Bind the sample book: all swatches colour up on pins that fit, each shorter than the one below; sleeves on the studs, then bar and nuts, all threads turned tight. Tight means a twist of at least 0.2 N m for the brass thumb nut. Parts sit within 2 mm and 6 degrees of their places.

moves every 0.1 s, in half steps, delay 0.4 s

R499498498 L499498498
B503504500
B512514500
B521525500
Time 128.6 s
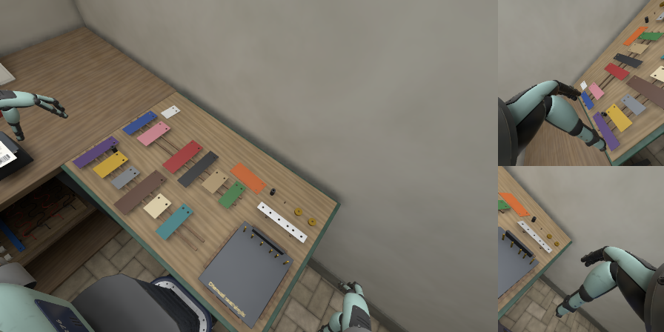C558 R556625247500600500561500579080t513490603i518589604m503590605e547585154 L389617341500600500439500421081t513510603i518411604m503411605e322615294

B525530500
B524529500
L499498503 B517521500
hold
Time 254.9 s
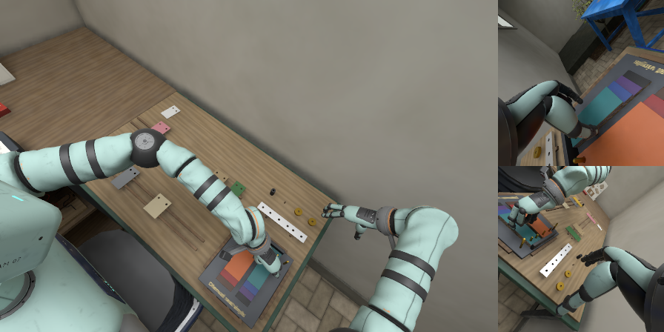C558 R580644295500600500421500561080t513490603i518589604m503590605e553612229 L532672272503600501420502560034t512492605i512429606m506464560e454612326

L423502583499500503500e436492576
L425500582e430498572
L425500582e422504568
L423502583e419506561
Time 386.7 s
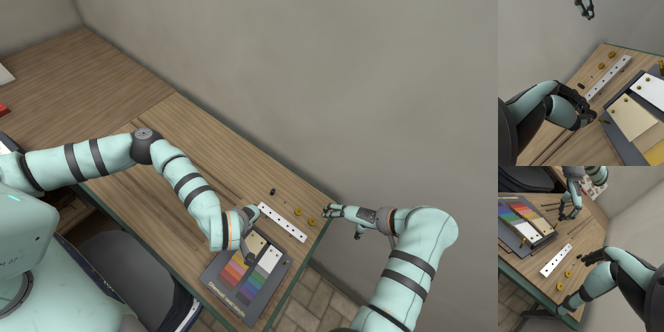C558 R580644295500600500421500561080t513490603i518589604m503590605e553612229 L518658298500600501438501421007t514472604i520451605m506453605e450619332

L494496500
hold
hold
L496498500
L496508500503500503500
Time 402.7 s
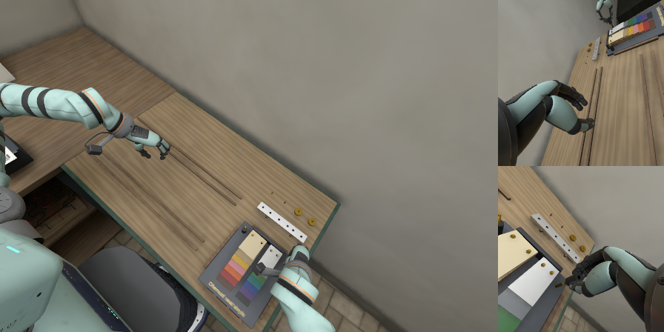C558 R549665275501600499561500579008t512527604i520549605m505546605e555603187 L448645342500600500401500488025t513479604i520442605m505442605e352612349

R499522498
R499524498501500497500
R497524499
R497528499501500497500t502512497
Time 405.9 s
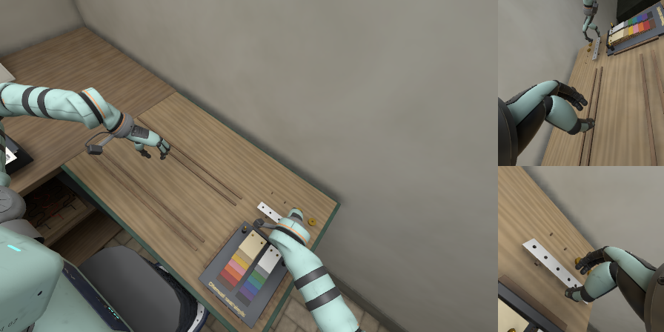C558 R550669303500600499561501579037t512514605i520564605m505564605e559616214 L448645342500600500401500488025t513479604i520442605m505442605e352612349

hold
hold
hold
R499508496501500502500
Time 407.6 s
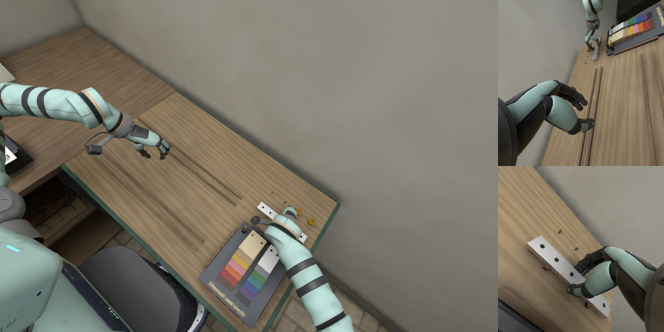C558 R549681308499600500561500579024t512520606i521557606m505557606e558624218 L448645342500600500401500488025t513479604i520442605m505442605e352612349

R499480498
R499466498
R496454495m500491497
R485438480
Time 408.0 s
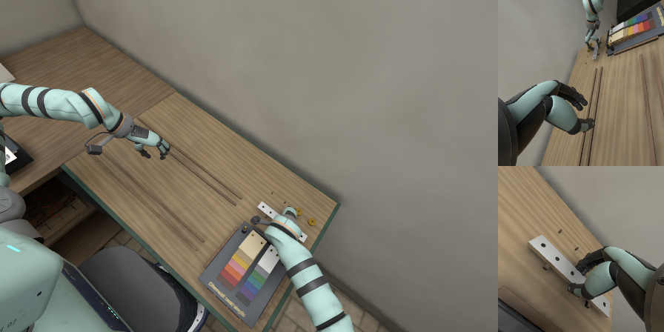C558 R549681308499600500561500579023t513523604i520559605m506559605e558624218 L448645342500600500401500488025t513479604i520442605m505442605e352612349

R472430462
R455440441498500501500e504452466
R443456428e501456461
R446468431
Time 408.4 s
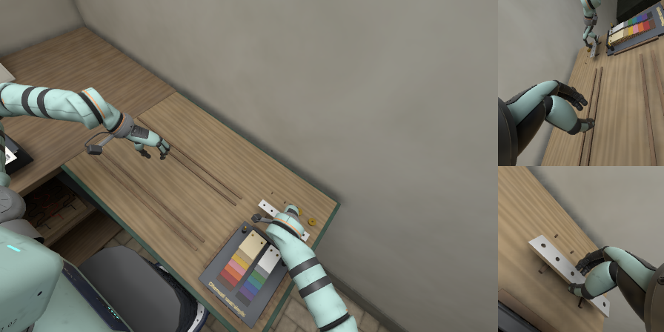C558 R549675307499600500561500579023t512523604i520558605m505558605e558621218 L448645342500600500401500488025t513479604i520442605m505442605e352612349

R458478444
R472498462
R485514480
hold
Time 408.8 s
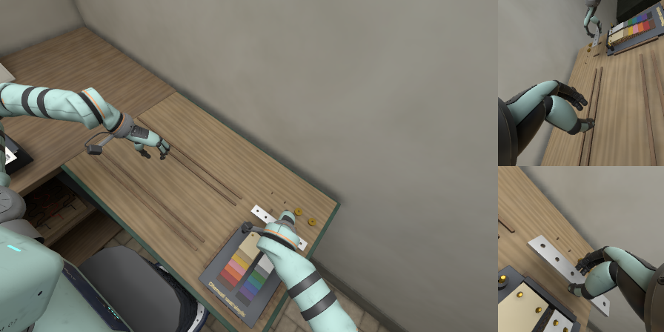C558 R540663296500600500561500579023t512523604i520558605m506558605e559611210 L448645342500600500401500488025t513479604i520442605m505442605e352612349

R497502497
R497498497498500501500
hold
hold
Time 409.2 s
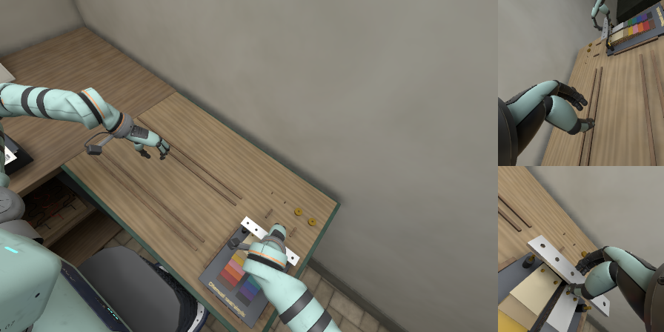C558 R534662287499600500561500579023t512523604i520558605m506558605e559609205 L448645342500600500401500488025t513479604i520442605m505442605e352612349

hold
R499508498500502500500
R499518496
R499518496502502499500
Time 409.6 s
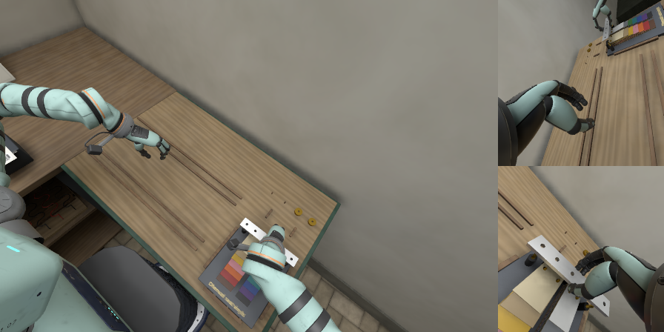C558 R534663287499600499561502579023t512523604i520558605m506558605e559609205 L448645342500600500401500488025t513479604i520442605m505442605e352612349

R499516496
R497514497t503518494
R497510499
R499504498
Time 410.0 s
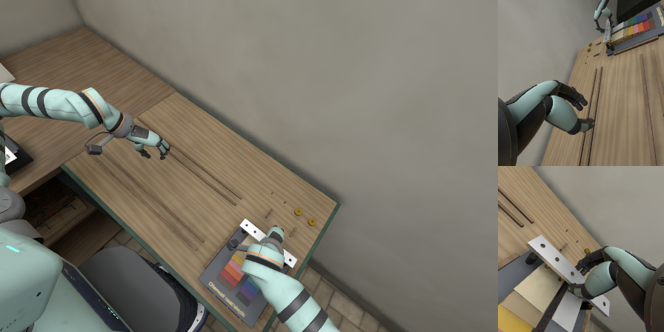C558 R534666287499600499562502578023t512523604i520558605m506558605e559611206 L448645342500600500401500488025t513479604i520442605m505442605e352612349

hold
hold
R499504498
R499510498
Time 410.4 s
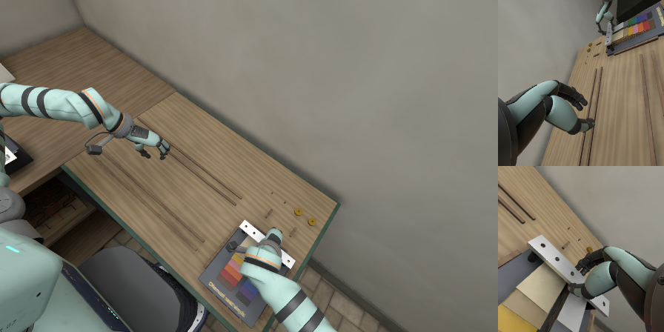C558 R533669287499600499562501578023t513523604i520558605m506558605e559613206 L448645342500600500401500488025t513479604i520442605m505442605e352612349

R499512498500498500500
R500512500t502513497i499493499m499493498
Rt500505499i500498499m500498499
Rt500499500i500501500m500501500
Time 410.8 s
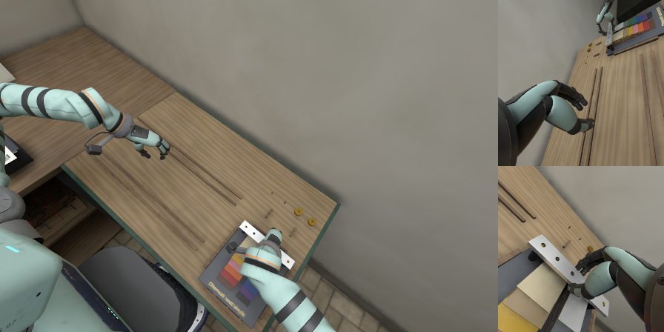C558 R533670287499600499562501578023t513523604i520558605m506558605e559614206 L448645342500600500401500488025t513479604i520442605m505442605e352612349

Ri500502500m500502500
R499500498t500499499i500503500m500503500
Rt500499499i500504500m500503500
Rt500495500i500507501m500506501
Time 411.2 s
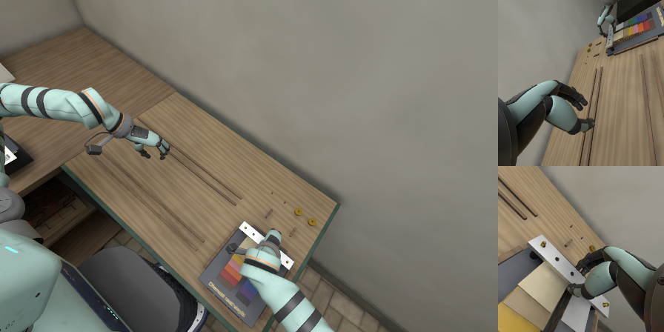C558 R533672287499600500562501579024t513521605i520558605m505558605e559615206 L448645342500600500401500488025t513479604i520442605m505442605e352612349

Rt500494500i500508501m500507501
Ri500509501m500507501
R499498498t500498501i500508501m500506501
R502488499m500505501
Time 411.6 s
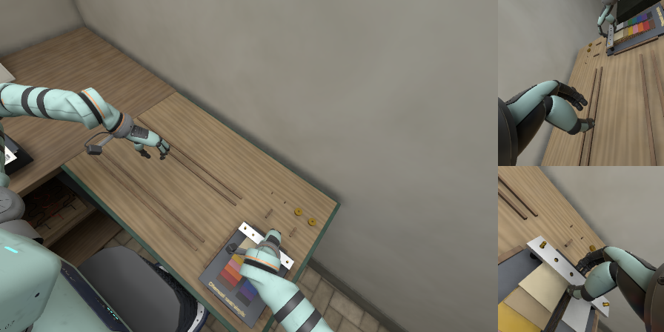C558 R533672287499600500562501579028t512519604i520559604m505560604e559615206 L448645342500600500401500488025t513479604i520442605m505442605e352612349

R506476504500496500500t500499500i500502500m500505501
R520480518500480500500i500497500m501500500
R535490533500464500500m500497500
R551496546500450500500
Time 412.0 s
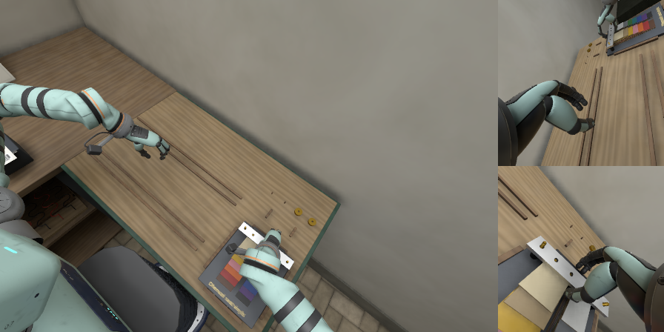C558 R533672287499600499562501579041t512514605i520568606m505567605e559615206 L448645342500600500401500488025t513479604i520442605m505442605e352612349

R564500558500440500500
R569502565502436499500
R570502567504436500500
R571500564503436501500
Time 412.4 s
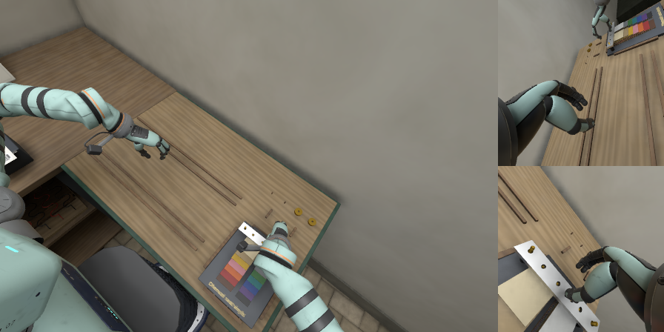C558 R539669292499600498545502589041t512513604i520567606m506568606e559613204 L448645342500600500401500488025t513479604i520442605m505442605e352612349

R565500560502440499500
R553502550504450499500
R539506538504460499500
R522512521502476499500
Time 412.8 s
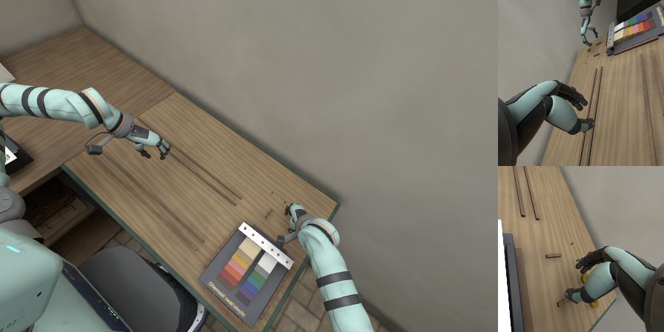C558 R555671306499600498499502600040t512513604i520566606m505566606e559615210 L448645342500600500401500488025t513479604i520442605m505442605e352612349

R507518508502490499500
R503512501
hold
hold
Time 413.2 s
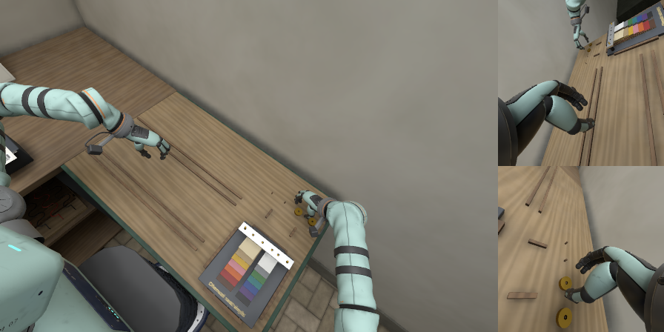C558 R565672317499600499464501593040t512513604i520566606m505566606e557622225 L448645342500600500401500488025t513479604i520442605m505442605e352612349

hold
hold
R495508498
R495518498
R496522500
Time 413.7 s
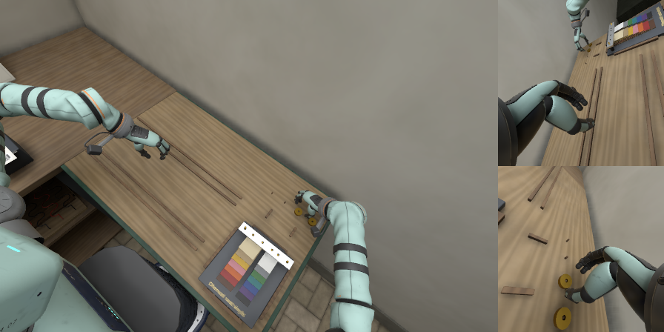C558 R566675318499600500462500593040t512513604i520566606m505566606e556625228 L448645342500600500401500488025t513479604i520442605m505442605e352612349

R496522500
R497520497499500498500
R499516496t500502500i500496499m500496499
R499508498t500508500i500491499m500491499
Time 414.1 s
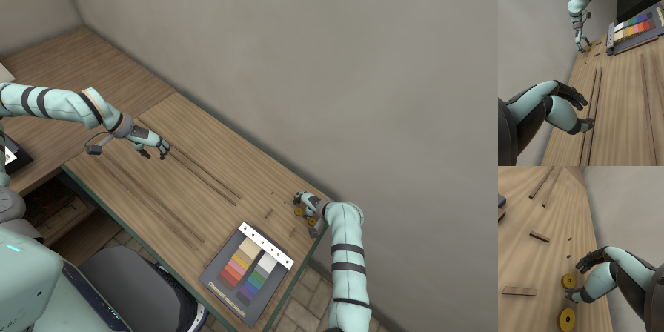C558 R566678318500600500462500593040t512513604i520566606m505566606e556626228 L448645342500600500401500488025t513479604i520442605m505442605e352612349

Rt500511500i500487500m500487500
Rt500511500i500489500m500488500
Rt500510500i500496500m500495500
Rt500499500m500497500
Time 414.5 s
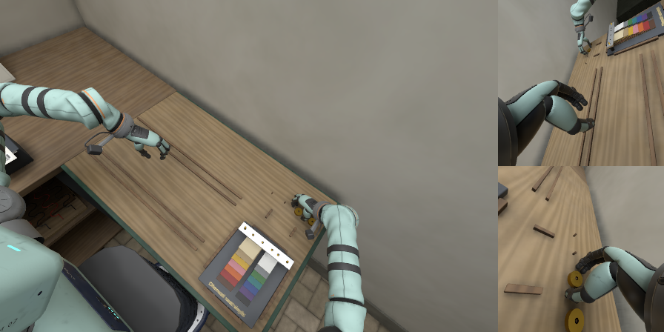C558 R565682318500600499462501593038t512514604i520564605m505564605e555629228 L448645342500600500401500488025t513479604i520442605m505442605e352612349

Rt501506498i499496499m500497499
R499496498t502513496i498491498m500493497
R499492498t503519494i498489497m499492496
R499484498t502518494
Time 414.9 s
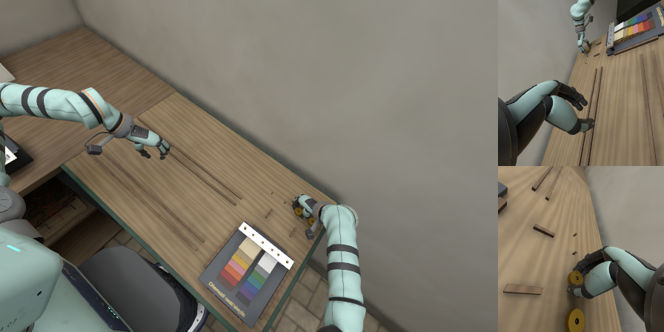C558 R565682318500600499462501593020t512522605i521555606m505554606e555629228 L448645342500600500401500488025t513479604i520442605m505442605e352612349

R497472499t502519494i499489497m499491497
R497460497502498499500m500492497
R491448493500492500500
R481440490500484500500e504468500
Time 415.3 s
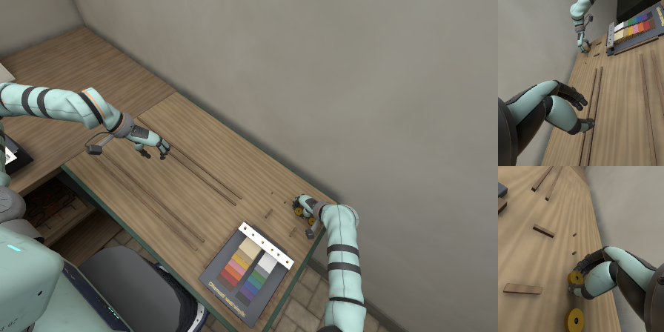C558 R565682318500600499462501593018t512523604i520554606m505553605e555629228 L448645342500600500401500488025t513479604i520442605m505442605e352612349

R459444484500464500500
R443454476500446500500
R433468473499436503500
R429478473499434503500
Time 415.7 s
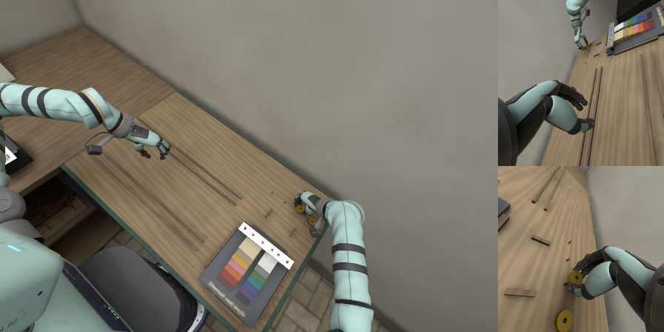C558 R564673317500600500458501591017t512523604i521554606m505552605e556625227 L448645342500600500401500488025t513479604i520442605m505442605e352612349

R428482471499432503500
R427484469498432501500
R428484471498432501500
R428482471499432503500
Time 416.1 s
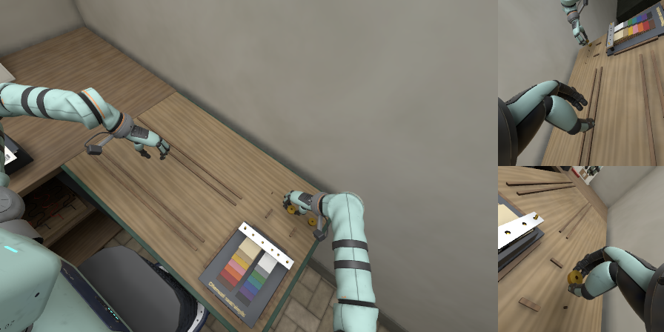C558 R552664312501600500426500567017t512523604i521554606m505552605e557621227 L448645342500600500401500488025t513479604i520442605m505442605e352612348

R428482471498432501500
R428484471498432501500
R433486473498438501500
R441492476498446501500t503519494i497488496
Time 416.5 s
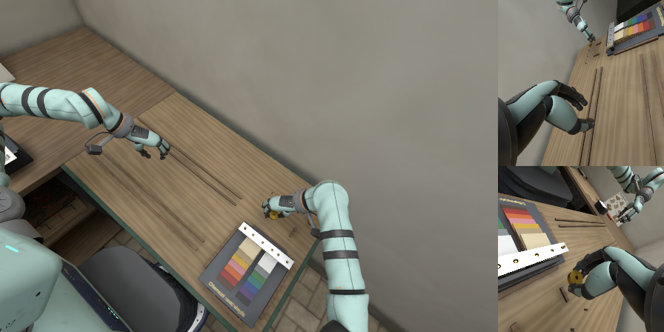C558 R536661306501600500402501522017t512523604i521554606m505552605e556621231 L448645342500600500401500488025t513479604i520442605m505442605e352612349

R461506483499464503500
R481514490501482502500
R493510494
R499502496498498501500
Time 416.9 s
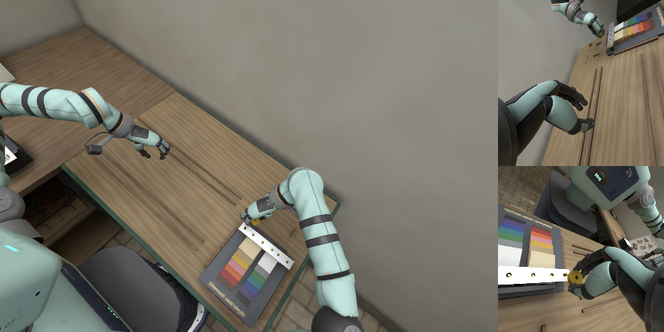C558 R522658300501600500403501475017t512523604i521554606m505552605e554619237 L448645342500600500401500488025t513479604i520442605m505442605e352612349

hold
hold
hold
hold
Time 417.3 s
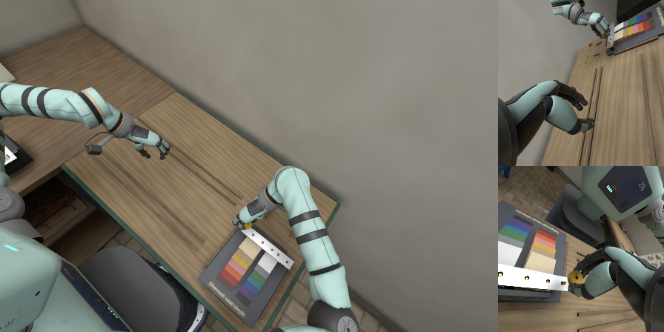C558 R518661299500600500407500462017t512523604i520554606m505552605e553621240 L448645342500600500401500488025t513479604i520442605m505442605e352612349

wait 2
R497510499497500499500
R496522500495500498500
R496522501495500498500
R497520499495500498500
R499516498
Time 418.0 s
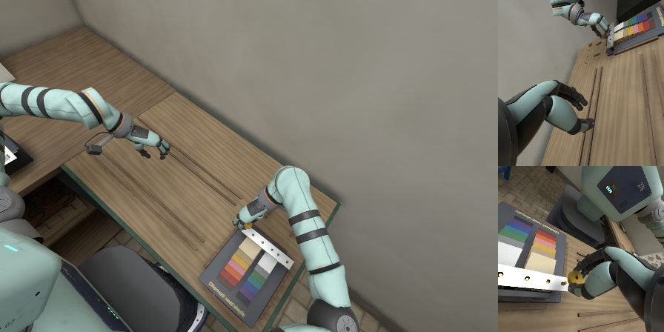C558 R518661299500600499407500462017t512523604i520554606m505552605e553621240 L448645342500600500401500488025t513479604i520442605m505442605e352612348

R501510497
R499504496
hold
R499498498
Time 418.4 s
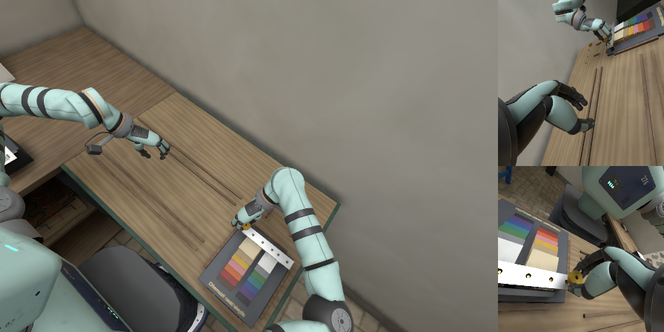C558 R517666299501600495407499462017t512523604i520554606m505552605e551623242 L448645342500600500401500488025t513479604i520442605m505442605e352612349

hold
hold
R499500498t502514496i499491497m500495498
R501504497500508500500t501505499i500497499m500498499
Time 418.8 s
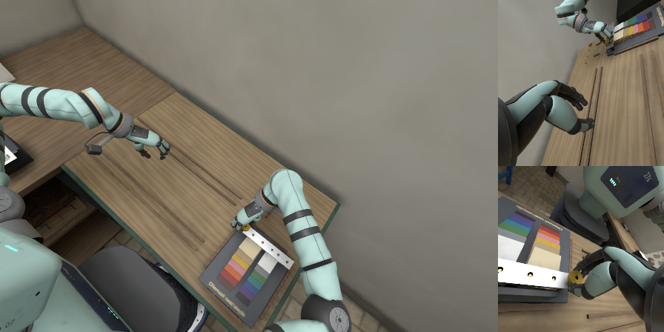C558 R517668299502600495407499462017t512523604i520554606m505552605e551624242 L448645342500600500401500488025t513479604i520442605m505442605e352612348

R501502497500546500500t500500499i499500500m500499500e514506466
R501498497500586500500t500501500i499500500m500499500
R502496495502604499500t500501500
R504496494503608501500i500499500m500499500
R502498495503610501500
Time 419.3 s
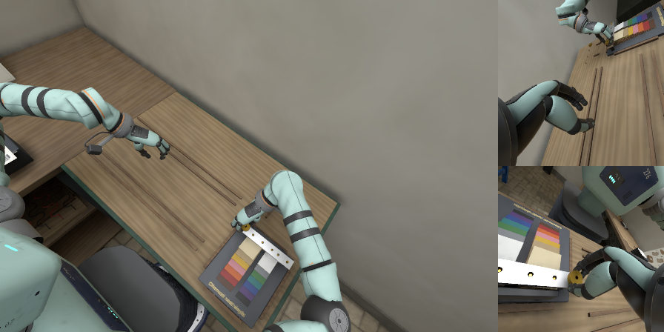C558 R517669299501600494405499469019t512522604i520555606m505552605e551625242 L448645342500600500401500488025t513479604i520442605m505442605e352612348

R502498495503610501500t502503500m500498499
R502498495501608502500
R500498494501608502500t502504499i500498499
R497498493500608500500m500497498
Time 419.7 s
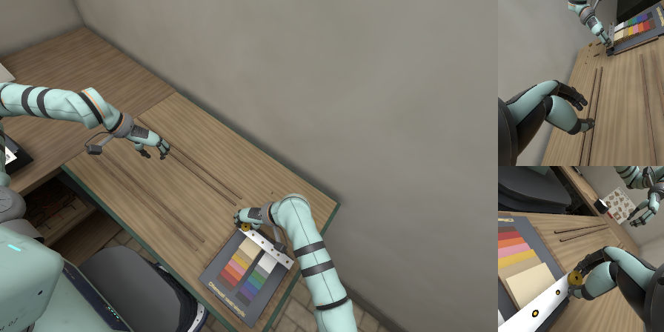C558 R518669299498600495411500545021t511521604i520556606m505554606e557626225 L448645342500600500401500488025t513479604i520442605m505442605e352612349

R497498493502608499500i500497499m500496498
R496498495502608499500t502503499
R496496495502610499500t502502500i500497499m500498499
R496496495502610499500t501501500i500499500m500499500
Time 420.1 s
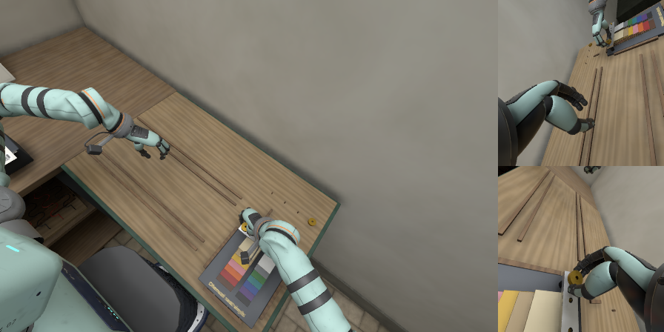C558 R518669299495600498472501596021t511522604i520556606m505554606e559621212 L448645342500600500401500488025t513479604i520442605m505442605e352612349

R495496498501600497500t500499500i500501500m500501500
R494494500497562493500i499502500m500501500
R494494500492514490500t500498500i499502500m500502500
R497496499491458495500t500497500i500503500m500502500
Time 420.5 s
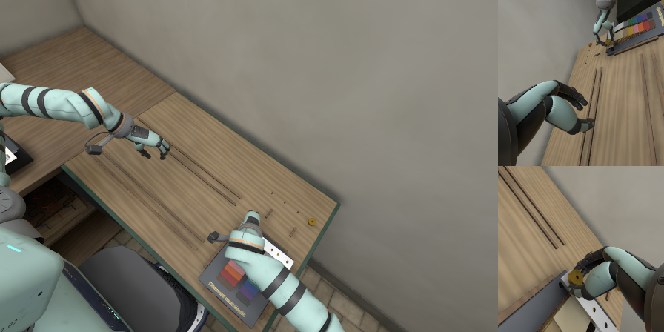C558 R518669298495600502552501586021t512522604i521556606m505555605e558622219 L448645342500600500401500488025t513479604i520442605m505442605e352612349

R499498496496414500500i500504500m500503500
R502498495500394500500m500503500
R502498495502390499500
R501498497502390499500i500501500m500502499
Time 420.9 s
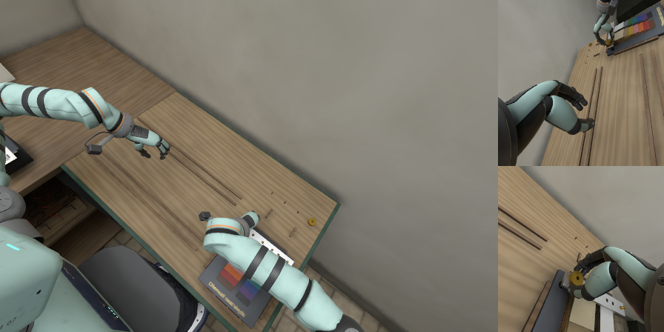C558 R517669299499600500575500566025t511521604i520558606m505558606e555620233 L448645342500600500401500488025t513479604i520442605m505442605e352612349

R500496500503392501500t501499500
R503496501503392503500m500501500
R503496501501392502500e498512516
R503496501501392502500i500499499m500499500
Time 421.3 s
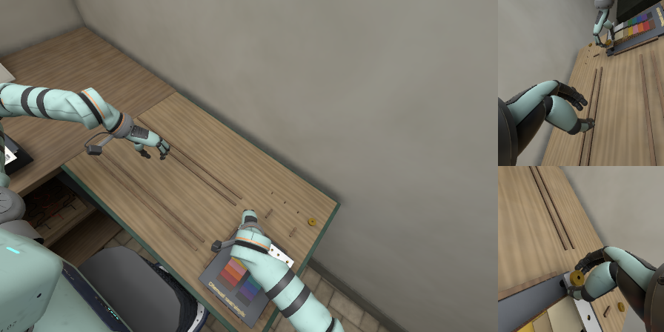C558 R517669298501600498507502600030t511518604i520562606m505561606e558623217 L448645342500600500401500488025t513479604i520442605m505442605e352612349

R499496498501392502500i500499500m500499500
R497496499501390502500
R496496501499390503500
R498496501498392501500
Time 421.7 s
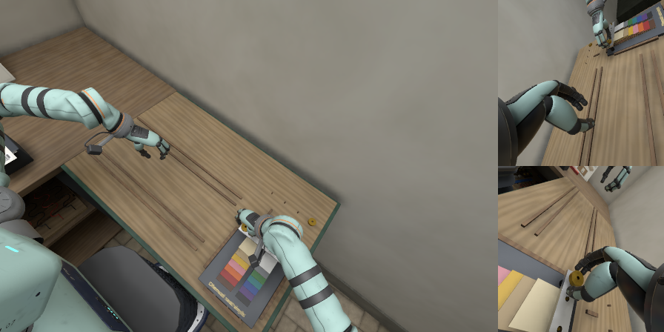C558 R518669299502600499432502573032t512518604i520562606m505562605e558622214 L448645342500600500401500488025t513479604i520442605m505442605e352612349

R497496499499398498500t500502501i500496500m500497500
R497496499500436500500t500504501i500493500m500495500
R499496498500476500500t501504500m500495500
Rt500506500m500495500
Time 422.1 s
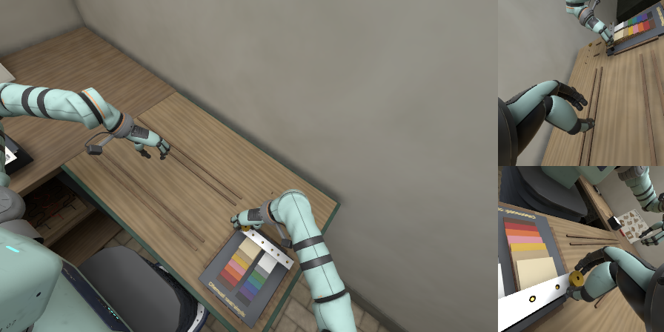C558 R518669299500600500400500500031t512517604i520561606m505561605e556626228 L448645342500600500401500488025t513479604i520442605m505442605e352612349

R500496496499500498500t501505499i500497499m500498499
Rt501512497i499494498m500496498
Rt502518494i499490497m500494497
Rt502516495
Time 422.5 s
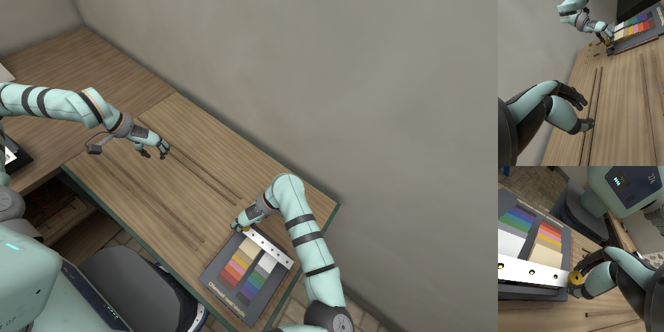C558 R517669299500600501407500462023t513521605i520556606m505557605e552624239 L448645342500600500401500488025t513479604i520442605m505442605e352612349

Rt502517495i498489497m500492498
hold
Rm500493498
Rt501512497i499492498m500496498
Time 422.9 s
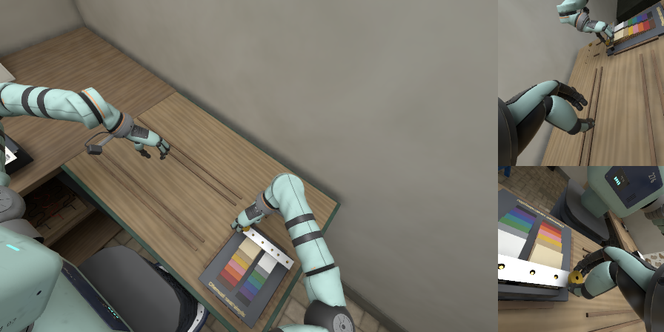C558 R518669299500600500407500462019t513524604i520556606m505555604e552624240 L448645342500600500401500488025t513479604i520442605m505442605e352612349

Rt500504499i500497499m500499499
Rt500499500i501501500m500501500
Rt500499500i500502500m500501500
Rt500499500i500502500m500502500
Rt500498500i500503500m500503500
Rt500495500i500506500m500506500
Rt501492500i500507500m500508500
R499498498t501494500
hold
Rt500499500
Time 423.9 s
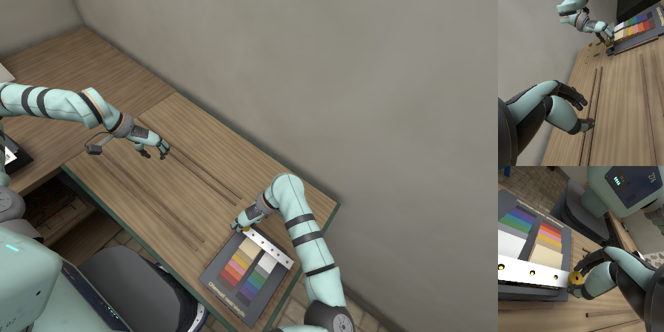C558 R517669299500600500407500462024t512521605i520558606m506557605e552624240 L448645342500600500401500488025t513479604i520442605m505442605e352612349

hold
hold
hold
hold
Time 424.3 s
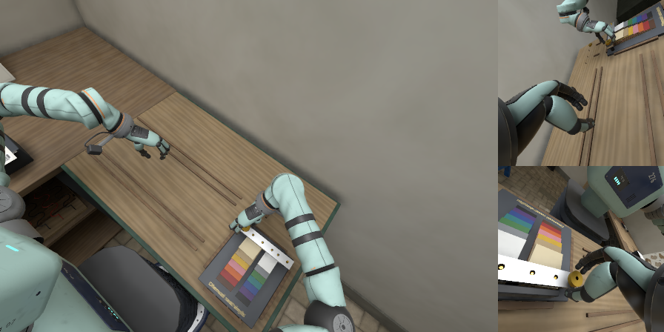C558 R517669299500600500407500462038t513514605i520565606m506565605e552624240 L448645342500600500401500488025t513479604i520442605m505442605e352612349

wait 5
Rt500502500i500498500
R500498496500498500500t500507499i499496499m500498500
Rt500503500i500497500
Rt500504499i500497499
Rt500509498i500495499m500496499
Rt500504500i500495500m500496500
Rm500496501
Rt500496501i500497501m500496501
Ri500497500m500496500
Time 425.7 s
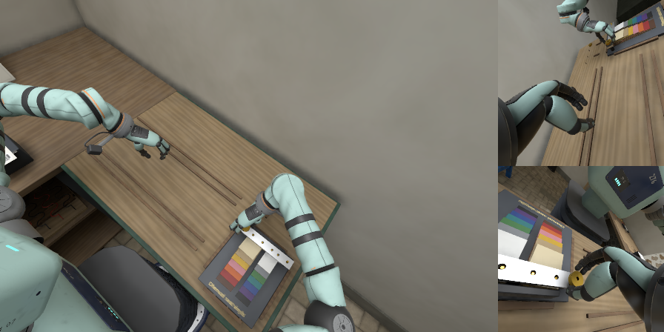C558 R518669299500600500408500461032t513518604i520561605m506563605e552624240 L448645342500600500401500488025t513479604i520442605m505442605e352612349

Rt500502500i500498500m500499500
Rt501511498i499496499m500497499
Rt501518495i499492497m500494497
Rt501515496
